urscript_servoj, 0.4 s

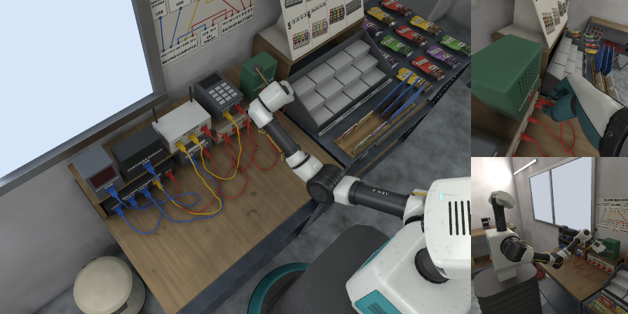R joints 53 -9 64 -46 -93 95, 666 -258 1002, 43 -1 -90, -2 -100 0, 1, tips 16 35 124, 16 56 126, 6 45 63, -10 43 55, -22 42 51. Torso joints 332. Base. Camera 162 412 1967, 35 -36 -86, -66 -75 5
servoj([0.9333, -0.1634, 1.1098, -0.8008, -1.6166, 1.6547])
rq_move(253)
set_thumb([0.016, 0.035, 0.124])
set_index([0.016, 0.056, 0.126])
set_middle([0.006, 0.045, 0.063])
set_ring([-0.010, 0.043, 0.055])
set_little([-0.022, 0.042, 0.051])
set_torso([0.332])
set_base([0.000, 0.000, 0.0000])

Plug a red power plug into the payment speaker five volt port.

servoj([0.8187, -0.1774, 1.2330, -0.8604, -1.4727, 1.7944])
rq_move(255)
set_thumb([0.020, 0.061, 0.112])
set_index([0.021, 0.031, 0.113])
set_middle([0.006, 0.044, 0.063])
set_base([0.000, 0.000, -0.0003])
